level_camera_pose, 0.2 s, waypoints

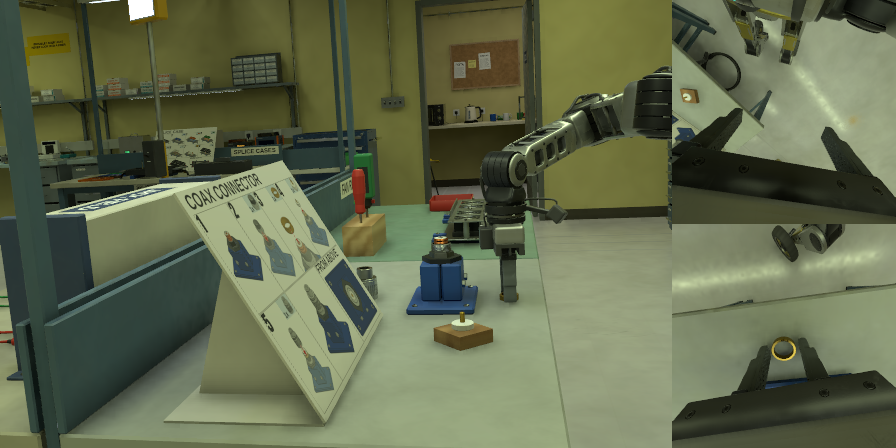R 272 333 1260, 0 100 0, -12 0 -99, 40. L 454 -32 743, 0 100 0, 39 0 -92, 110. Camera 347, -1 15 99, 100 7 0
R568583565500600500488500401040 L613492436500600500539500408110

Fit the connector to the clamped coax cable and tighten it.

R568583565500600500488500401019
